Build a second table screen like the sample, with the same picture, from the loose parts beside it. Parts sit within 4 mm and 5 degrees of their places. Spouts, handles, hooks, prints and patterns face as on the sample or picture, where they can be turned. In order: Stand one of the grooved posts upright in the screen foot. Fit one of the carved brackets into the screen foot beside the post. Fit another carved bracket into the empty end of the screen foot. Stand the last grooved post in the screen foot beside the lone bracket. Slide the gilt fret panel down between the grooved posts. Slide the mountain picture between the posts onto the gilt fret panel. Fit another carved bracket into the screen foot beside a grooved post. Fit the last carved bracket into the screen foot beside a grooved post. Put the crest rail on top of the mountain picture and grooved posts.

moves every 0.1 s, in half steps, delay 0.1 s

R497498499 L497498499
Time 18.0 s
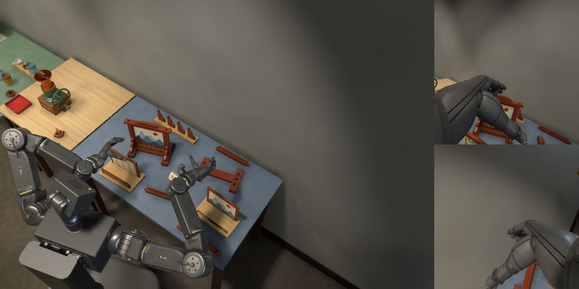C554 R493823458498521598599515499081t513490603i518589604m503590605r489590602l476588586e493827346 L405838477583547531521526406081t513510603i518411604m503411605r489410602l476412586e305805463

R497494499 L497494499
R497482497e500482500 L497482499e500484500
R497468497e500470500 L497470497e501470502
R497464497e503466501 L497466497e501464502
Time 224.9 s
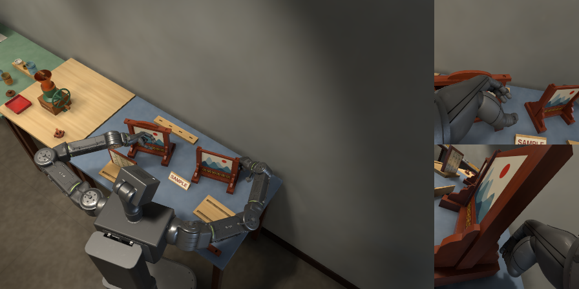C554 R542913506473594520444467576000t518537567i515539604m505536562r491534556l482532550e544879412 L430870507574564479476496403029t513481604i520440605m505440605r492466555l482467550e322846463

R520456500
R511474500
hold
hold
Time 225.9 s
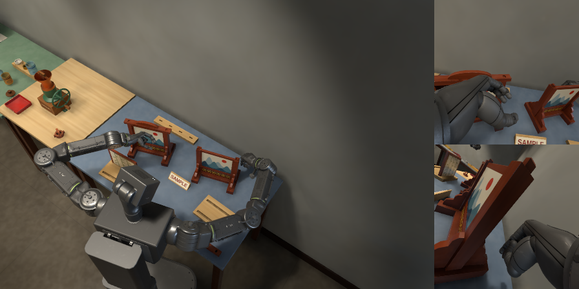C554 R545908507473594520444467576000t517537567i515538604m505536562r491534556l482532550e545877413 L430870507574564479476496403029t513481604i520440605m505440605r492466555l482467550e322846463

R474538496
R472546495
R476546495
R483540496
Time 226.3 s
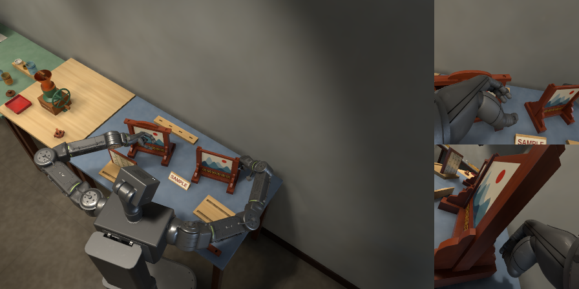C554 R541915506473594520444467576000t517537567i515538604m505536562r491534556l482532550e544880411 L430870507574564479476496403029t513481604i520440605m505440605r492466555l482467550e322846463

R490530498
R495524498
R499520498
R499524498
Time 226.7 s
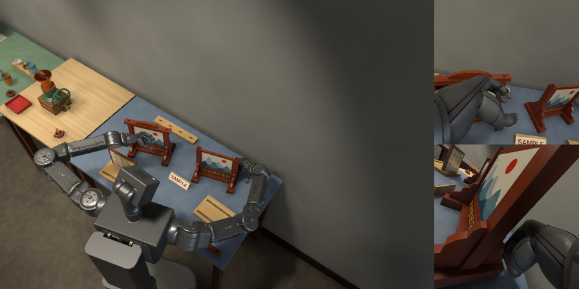C554 R540919506472594521444467576000t517537567i515538604m505536562r491534556l482532550e542882411 L430869507574564479476496403029t513481604i520440605m505440605r492466555l482467550e322846463

R499528498
R500528500i499502501
L503500501
R499524498i500502501
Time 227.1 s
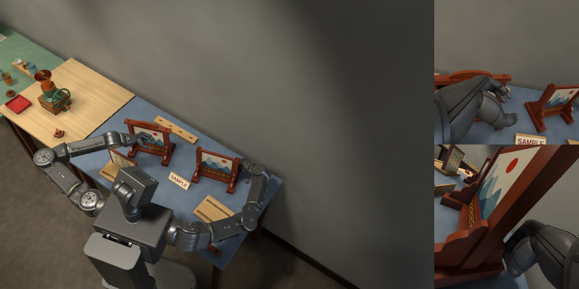C554 R540920507472594522444466576000t518537567i514543605m505536562r491534556l482532550e542882413 L429870507574564479476496403029t513481604i520440605m505440605r492466555l482467550e322846463

R498510496
R501494493i500497499
R504476494
R511458495
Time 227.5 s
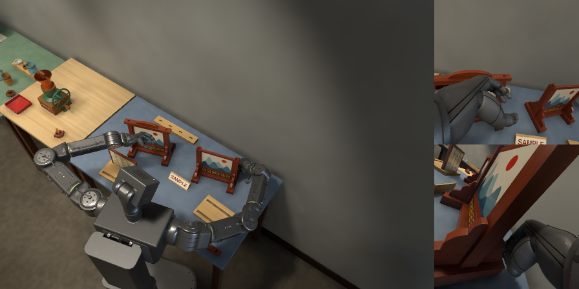C554 R540919506472594521444467576000t518537567i514544606m505536562r491534556l482532550e542882412 L430870507574564479476496403029t513481604i520440605m505440605r492466555l482467550e322846463

R521440498
R525438498i500498499
R524448501i500499500
R517464499e507476510
